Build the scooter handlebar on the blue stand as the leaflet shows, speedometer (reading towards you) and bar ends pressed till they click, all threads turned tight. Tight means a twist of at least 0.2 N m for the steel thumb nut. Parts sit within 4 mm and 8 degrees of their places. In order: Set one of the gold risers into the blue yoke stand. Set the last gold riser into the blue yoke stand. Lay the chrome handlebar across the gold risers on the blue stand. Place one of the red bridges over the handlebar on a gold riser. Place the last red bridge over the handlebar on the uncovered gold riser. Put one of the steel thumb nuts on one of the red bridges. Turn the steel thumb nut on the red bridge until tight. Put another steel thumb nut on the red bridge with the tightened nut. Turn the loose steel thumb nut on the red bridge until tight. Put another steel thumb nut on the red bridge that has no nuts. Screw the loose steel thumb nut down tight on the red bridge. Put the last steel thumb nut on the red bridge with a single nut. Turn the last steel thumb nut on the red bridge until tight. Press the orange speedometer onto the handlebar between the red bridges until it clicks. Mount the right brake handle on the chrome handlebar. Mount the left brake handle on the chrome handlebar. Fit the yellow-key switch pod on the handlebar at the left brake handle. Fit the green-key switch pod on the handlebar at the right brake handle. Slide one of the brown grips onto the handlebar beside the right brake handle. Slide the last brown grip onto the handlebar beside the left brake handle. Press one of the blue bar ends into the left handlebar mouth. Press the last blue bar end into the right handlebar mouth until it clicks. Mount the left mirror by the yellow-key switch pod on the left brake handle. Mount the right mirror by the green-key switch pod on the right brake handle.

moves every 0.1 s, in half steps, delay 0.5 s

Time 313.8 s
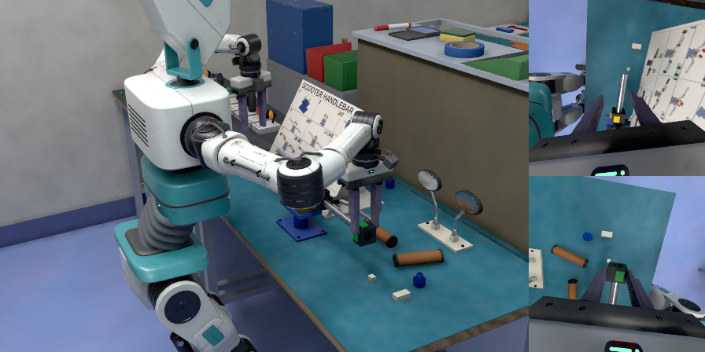C525 R557694587501600498410500457045e517632525 L487676723501600500575500566061e427614769

R499500503
hold
hold
R499500504
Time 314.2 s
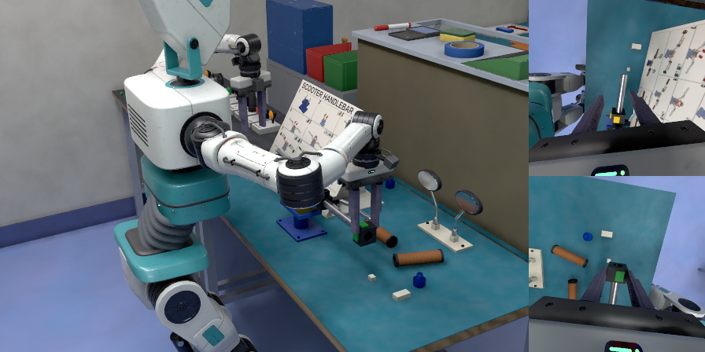C525 R557694587500600499410500457045e516632525 L487676723501600499575500566061e426614769

R499498504
R499498504502498499500
hold
R497496503
R497498503
R497500503
hold
